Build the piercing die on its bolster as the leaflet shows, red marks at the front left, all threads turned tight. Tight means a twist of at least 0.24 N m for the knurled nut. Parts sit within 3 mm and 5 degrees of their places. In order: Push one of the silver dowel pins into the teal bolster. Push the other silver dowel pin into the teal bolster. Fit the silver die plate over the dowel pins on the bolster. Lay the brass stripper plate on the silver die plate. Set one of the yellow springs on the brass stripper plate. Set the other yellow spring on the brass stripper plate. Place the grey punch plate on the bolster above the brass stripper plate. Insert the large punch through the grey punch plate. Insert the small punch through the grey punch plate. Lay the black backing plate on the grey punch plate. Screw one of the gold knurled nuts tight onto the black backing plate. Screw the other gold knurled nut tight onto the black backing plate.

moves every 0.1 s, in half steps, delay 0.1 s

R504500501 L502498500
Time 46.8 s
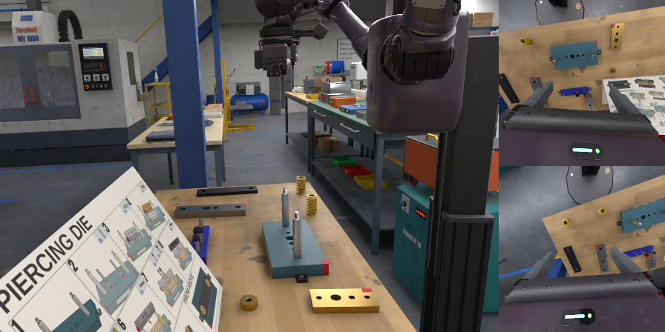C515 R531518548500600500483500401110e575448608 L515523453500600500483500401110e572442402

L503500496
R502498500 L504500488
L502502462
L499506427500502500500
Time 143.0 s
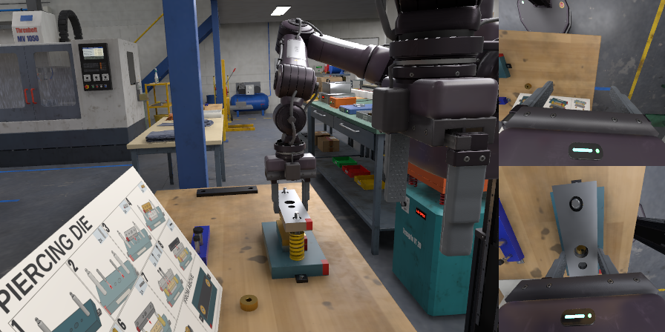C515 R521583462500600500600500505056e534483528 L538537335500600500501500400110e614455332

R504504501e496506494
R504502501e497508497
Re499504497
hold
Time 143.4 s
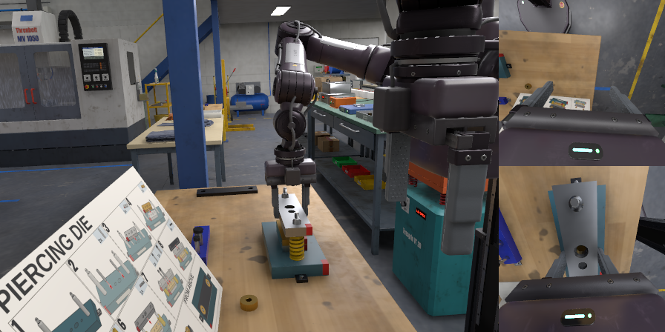C515 R521585462500600500600500504056e533484527 L538537335500600500501500400110e614455332

hold
R504510501500500500511
hold
R504508501
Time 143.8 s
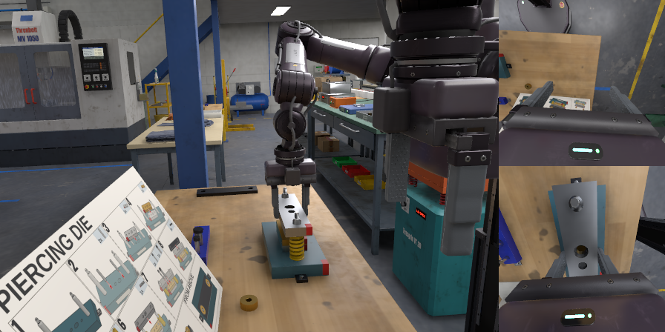C515 R521585462500600500600500504056e533484527 L538537335500600500501500400110e614455332

hold
hold
hold
hold
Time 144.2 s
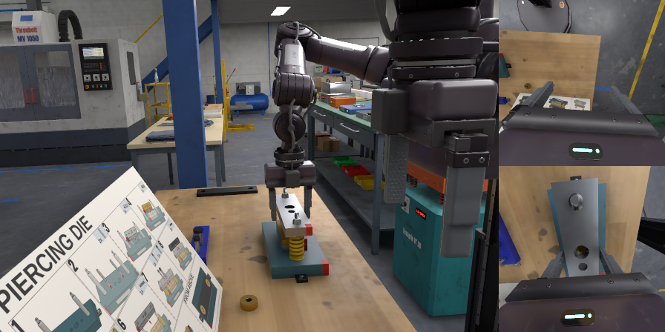C515 R521587461501600500600499504067e533485527 L538537335500600500501500400110e614455332

hold
hold
hold
hold
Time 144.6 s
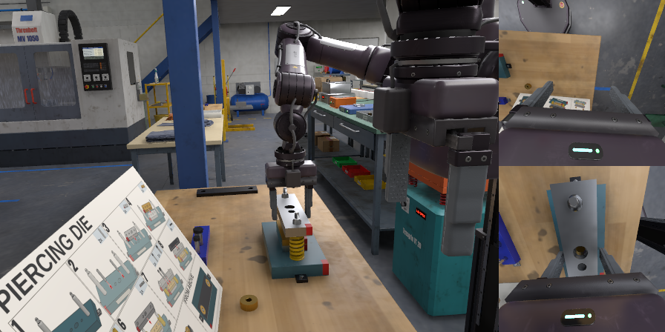C515 R522587462500600500600500504067e533485527 L538537335500600500501500400110e614455332

hold
R503490503
R501480503
R489462502
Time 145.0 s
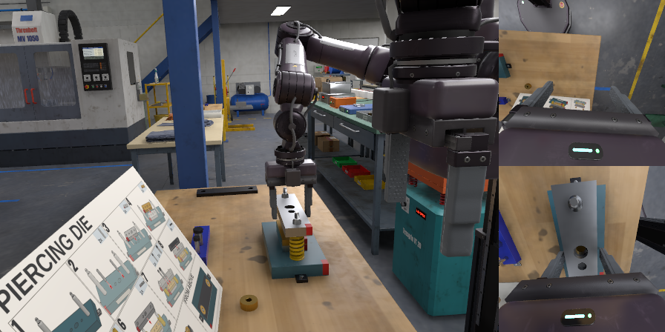C515 R522585462500600500600500504067e533484527 L538537335500600500501500400110e614455332

R471452502500500500475e512470502
R434468505e502480488
R397494506e488500474
R378518507e476514461
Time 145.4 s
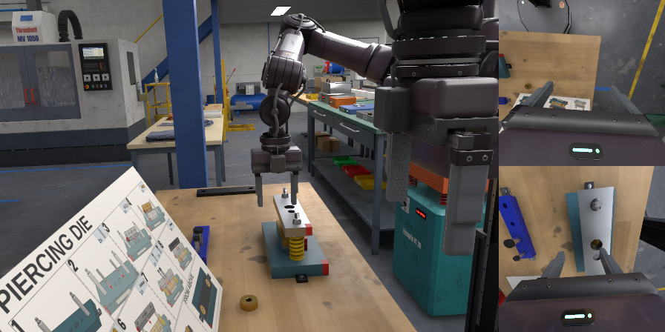C515 R511578462500600500600500504063e535480527 L538537335500600500501500400110e614455332

R371530507e472522451
R373536507499500502500e470530439
R378536507e469538430
R397530506e474536432
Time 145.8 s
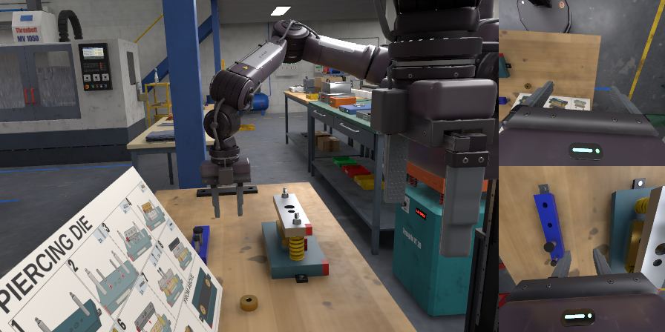C515 R485584463501600500600499504042e529484516 L538537335500600500501500400110e614455332

R423524505
R456514504
R482504502
R497500503
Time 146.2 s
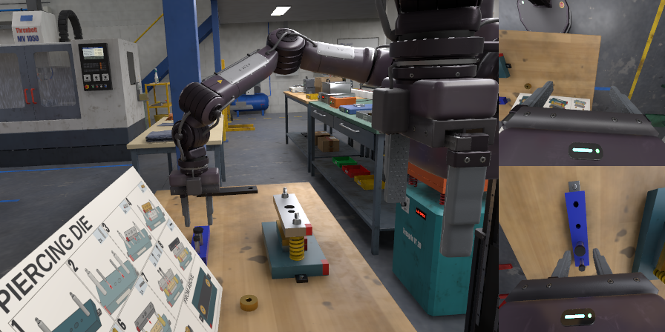C515 R467589464501600500600499504042e525491504 L538537335500600500501500400110e614455332

hold
hold
hold
hold
hold
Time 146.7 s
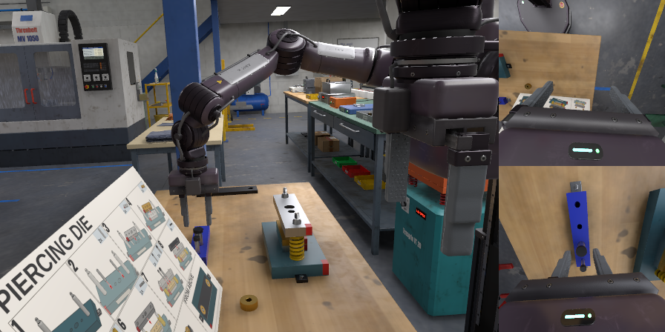C515 R466589464500600500600500504042e525491504 L538537335500600500501500400110e614455332

hold
R504504501
R502508501
R501514503
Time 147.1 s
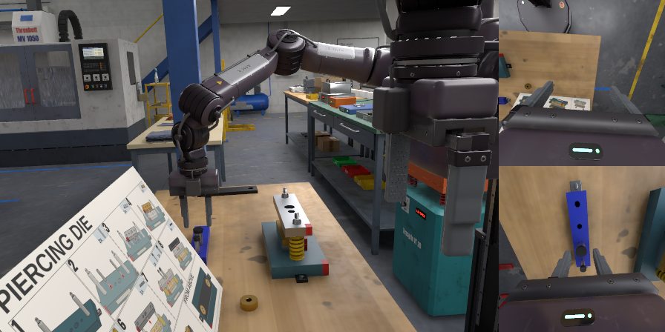C515 R467590464500600500600500504042e525491504 L538537335500600500501500400110e614455332

R501516503500500500460
R502512501500500500460
R502506501499500502460
hold
